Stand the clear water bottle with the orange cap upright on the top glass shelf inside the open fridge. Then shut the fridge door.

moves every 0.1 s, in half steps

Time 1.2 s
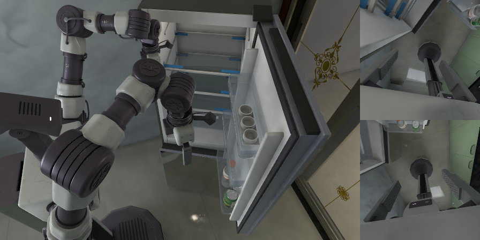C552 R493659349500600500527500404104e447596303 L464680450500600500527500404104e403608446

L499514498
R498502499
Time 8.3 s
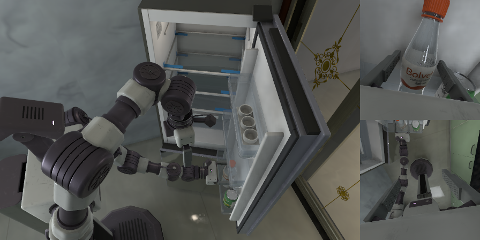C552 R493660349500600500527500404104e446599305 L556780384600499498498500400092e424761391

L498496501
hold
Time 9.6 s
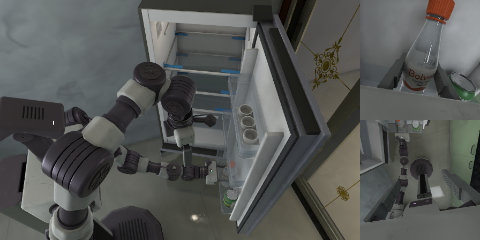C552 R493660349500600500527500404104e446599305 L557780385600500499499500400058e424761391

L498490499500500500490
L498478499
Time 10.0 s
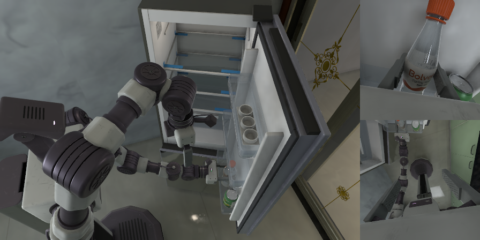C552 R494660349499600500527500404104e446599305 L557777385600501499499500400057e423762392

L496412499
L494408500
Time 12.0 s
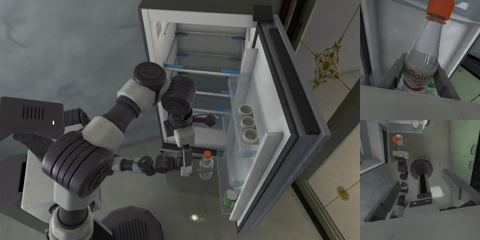C552 R493660349499600500527500404104e446599305 L527756385600500498498500400057e393770394

L495474526500494500500
L495456549500488500500
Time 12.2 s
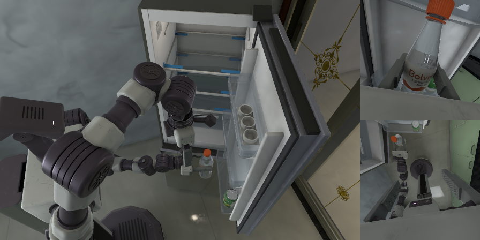C552 R493660349499600500527500404104e446599305 L526755387600500501501500400057e393770394

L493442566500484500500
L492428583499480498500
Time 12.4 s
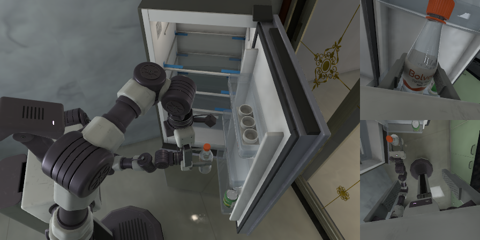C552 R493660349499600500527500404104e446599305 L526750394600501506506500400057e394769395

L489418590499478498500
L487414597501474498500
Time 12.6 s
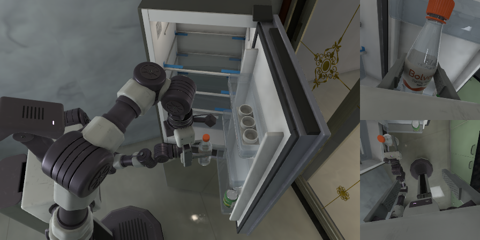C552 R493660349499600500527500404104e446599305 L525743402599500513513500401057e396769396

L485412597501474498500
L484414594500474500500
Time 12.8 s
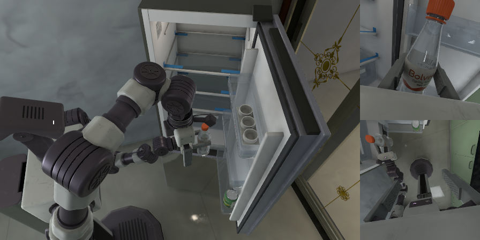C552 R493660349499600500527500404104e446599305 L524734412598500522522500402057e399769396

L484412594500474500500
L484408594499472498500
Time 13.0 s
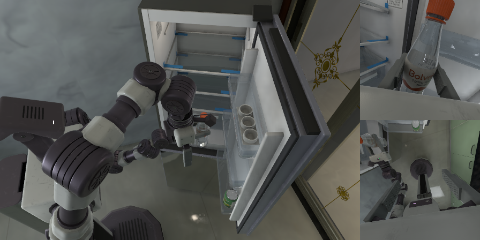C552 R493660349499600500527500404104e446599305 L523726422595501530530500405058e404768396

L486410593501472498500e579478495
L487410591499472498500
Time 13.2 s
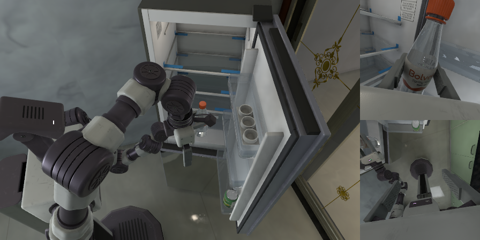C552 R493660349500600500527500404104e446599305 L521718431592500539539500408058e412766395

L489408590500472500500
L493406589500474500500
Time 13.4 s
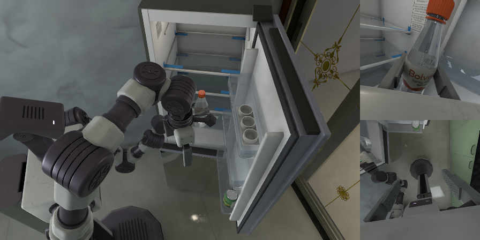C552 R493660349500600500527500404104e446599305 L520709440588500547547500412058e421762394

L495406588502474499500
L493406587501472498500
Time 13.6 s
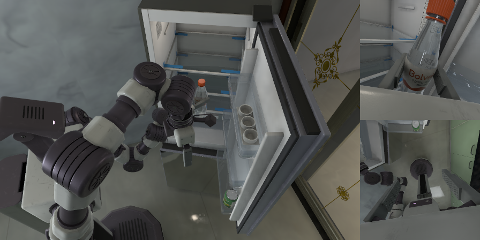C552 R493660349500600500527500404104e446599305 L520700449584500554554501416058e432757393

L492406585500472500500
L488402584500472500500
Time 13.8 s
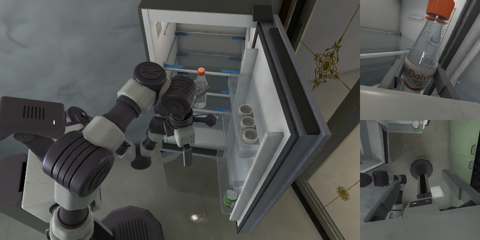C552 R493660349500600500527500404104e446599305 L520692458579500562562500421058e442749393

L485400581500472500500
L478400581500470500500
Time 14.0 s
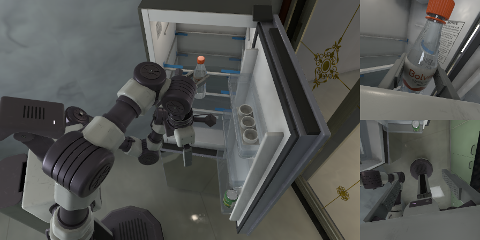C552 R493660349500600500527500404104e446599304 L519683466573500569569500427058e452740395

L475402582500468500500
L468410589500464500500
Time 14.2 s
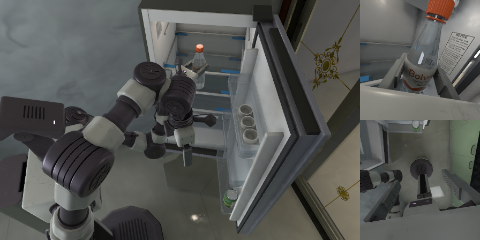C552 R493660349500600500527500404104e445599304 L517674475565500576576500435058e460730398

L469428598502462499500
L481456607502466499500
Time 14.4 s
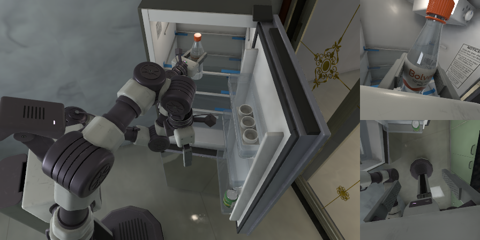C552 R493660349500600500527500404104e445599304 L514667484555500584584500445058e464722402

L499484610502474499500
L513502608500480500500
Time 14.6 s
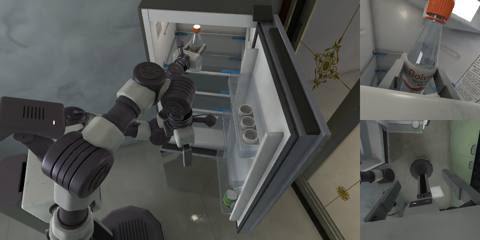C552 R493660349500600500527500404104e445599304 L514665495547500588588500453057e464719409

L518506605501482502500
L517504593502484501500
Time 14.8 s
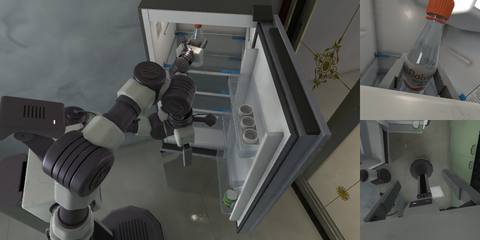C552 R493660349500600500527500404104e445599304 L516666506541500591591499459057e464716414

L514506573502486501500
L509510547502490499500
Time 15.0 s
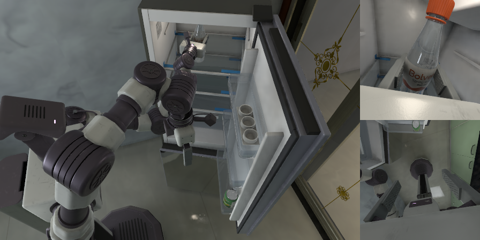C552 R493660349500600500527500404104e445599304 L517667515536500593593500464057e464714419

L504514524
L502518508
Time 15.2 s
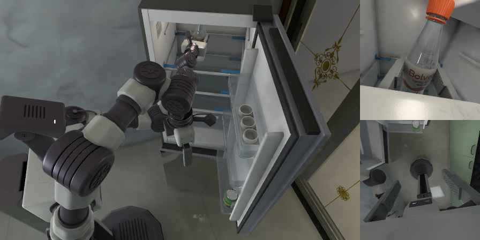C552 R493660349500600500527500404104e445599304 L518669518534500594594500466057e463713420

L499518502
L498512499
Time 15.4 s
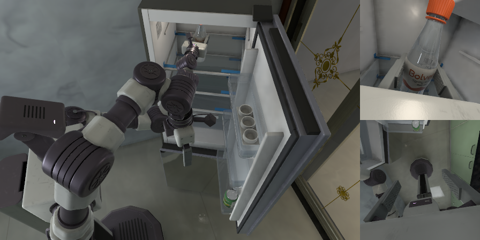C552 R493660349500600500527500404104e445599304 L518671519534500594594500466057e463715420

hold
hold
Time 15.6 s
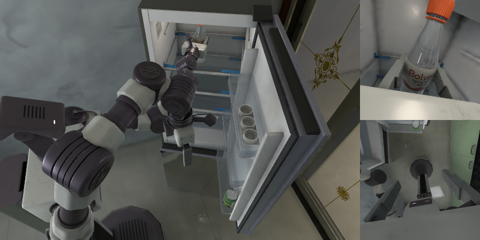C552 R493660349500600500527500404104e445599304 L518672519534499594594499466057e462716420

hold
L499500496501500502534
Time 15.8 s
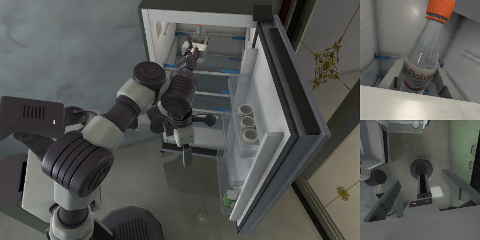C552 R493660349500600500527500404104e445599304 L518672519534499594594500466057e462716420

hold
hold
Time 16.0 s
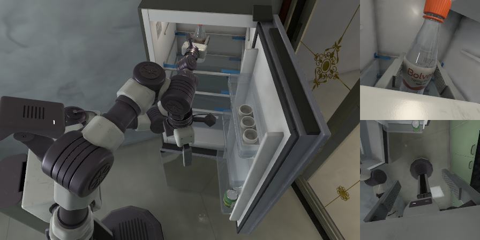C552 R493660349500600500527500404104e445599304 L518672519534499594594500466067e462716420

L497498497
hold
